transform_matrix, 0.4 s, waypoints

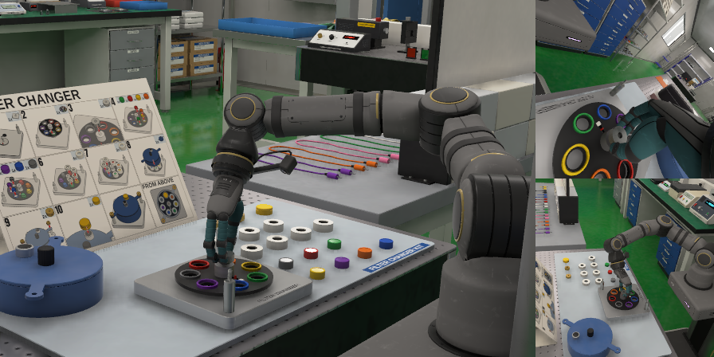R 478 31 79, 0 -2 -100, -29 96 -1, 21, tips 12 23 104, 20 56 105, 5 55 105. Base. Camera -357 995 537, 60 -76 -26, -78 -63 4
matrix: -0.958 -0.286 -0.004 0.478 -0.286 0.958 -0.016 0.031 0.008 -0.014 -1.000 0.079; gripper: 0.021; thumb: 0.012 0.023 0.104; index: 0.020 0.056 0.105; middle: 0.005 0.055 0.105
base: 0.000 0.000 0.000

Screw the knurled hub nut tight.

matrix: -0.775 0.632 -0.003 0.476 0.632 0.775 -0.007 0.031 -0.002 -0.007 -1.000 0.078; gripper: 0.006; thumb: 0.014 0.039 0.099; index: 0.019 0.050 0.103; middle: 0.005 0.049 0.103
